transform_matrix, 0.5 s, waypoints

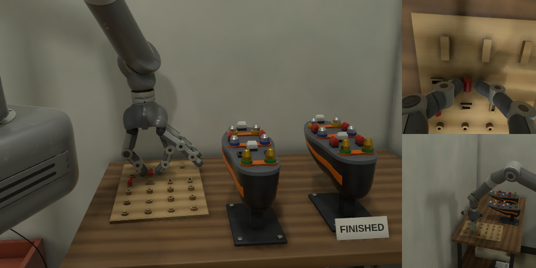R 672 157 35, 1 -3 -100, 49 -87 3, 18, tips 0 -22 176, 30 125 157, 0 19 178, -30 124 157. Base. Camera -159 -379 427, 86 40 -30, 41 -91 -3
matrix: 0.870 0.493 0.010 0.672 0.493 -0.869 -0.031 0.157 -0.007 0.032 -0.999 0.035; gripper: 0.018; thumb: 0.000 -0.022 0.176; index: 0.030 0.125 0.157; middle: 0.000 0.019 0.178; ring: -0.030 0.124 0.157
base: 0.000 0.000 0.000

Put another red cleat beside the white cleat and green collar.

matrix: 0.870 0.493 0.012 0.672 0.493 -0.869 -0.030 0.157 -0.004 0.033 -0.999 0.034; gripper: 0.005; thumb: 0.000 -0.015 0.176; middle: 0.000 0.012 0.178
